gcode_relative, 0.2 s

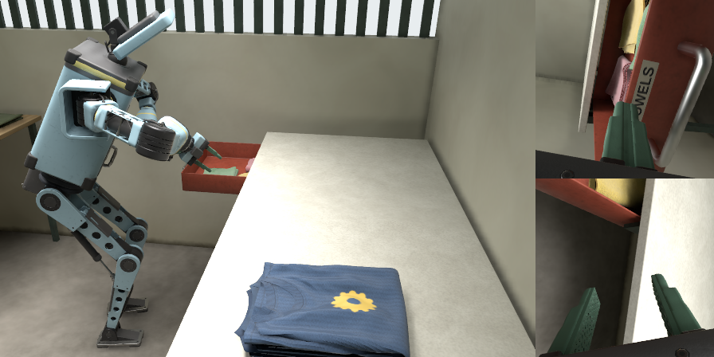R 452 -164 874, 71 20 -68, 66 17 73, 52. L 344 224 770, 94 -29 -20, -19 6 -98, 0. Base. Camera 427 -1790 1540, 13 90 -41, 99 -14 0

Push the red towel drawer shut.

T1 G91 G1 X4.9 Y-23.0 Z2.5 A0.9 B-2.6 C3.5 S52.4
T2 G91 G1 X-2.6 Y-5.6 Z-6.9 A-0.1 B0.2 C0.0 S0.4
